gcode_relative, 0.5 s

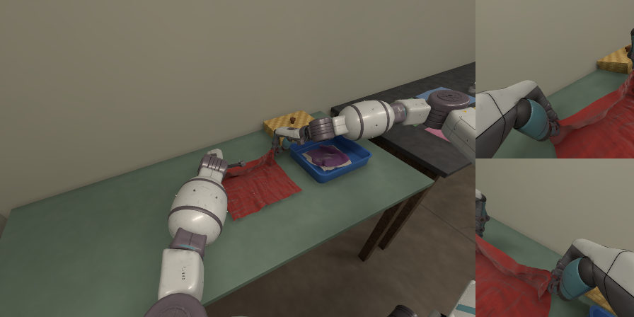R 873 -79 104, 26 21 -94, 96 -1 26, 0, tips 22 50 153, 31 63 155, 6 57 153. L 920 191 101, 20 -23 -95, -93 27 -26, 0, tips 18 -50 154, 26 -64 155, 6 -60 152. Base. Camera 278 513 773, 64 -41 -65, -58 -82 -5

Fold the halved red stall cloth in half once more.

T1 G91 G1 X-38.2 Y6.8 Z-16.6 A-0.4 B-6.6 C0.0 S0.0
T2 G91 G1 X-38.6 Y6.8 Z-16.3 A-1.4 B-6.1 C0.3 S0.0
